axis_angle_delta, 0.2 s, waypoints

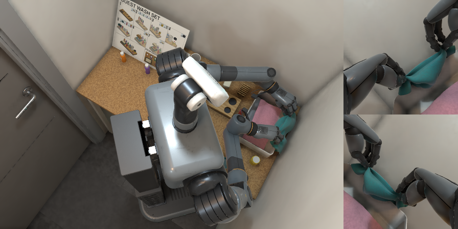R 518 2 126, 52 -29 -80, 71 -38 60, 0, tips 9 40 122, 24 52 124, 6 60 127, -13 49 121. L 625 103 124, 34 -49 -80, -46 66 -59, 0, tips 22 -45 122, 25 -59 126, 6 -52 123, -13 -49 121. Base. Camera -51 -244 1408, 9 35 -93, 97 -25 0

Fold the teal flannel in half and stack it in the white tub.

right position: -0.3 0.3 -0.4; rotation: 0.35 0.94 0.03 0.8; thumb: 1.2 3.1 -1.5; index: -0.1 -1.7 -0.8; middle: 0.0 -1.7 -0.8; ring: 0.0 0.0 0.0
left position: -0.3 0.2 -0.4; rotation: 0.68 0.73 -0.03 0.8; thumb: 0.0 -2.6 -1.5; index: -0.2 2.5 -1.1; middle: 0.0 0.7 -0.4; ring: 0.0 0.0 0.0
base: 0.0 0.0 0.0
